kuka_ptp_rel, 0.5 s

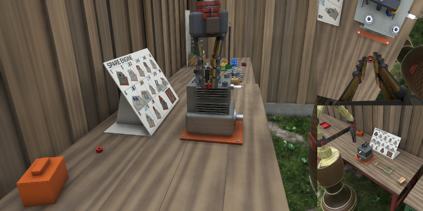R joints 4 -1 39 108 1 34 -116, 465 -30 219, 0 1 -100, -93 -36 -1, 18. Torso joints 271. Base. Camera 390 629 381, 31 -89 -33, -95 -30 -7

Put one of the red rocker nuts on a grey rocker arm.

PTP_REL {A1 14.26, A2 1.28, A3 -5.05, A4 -5.47, A5 -0.05, A6 9.47, A7 -34.05}
GRIP(9.3)
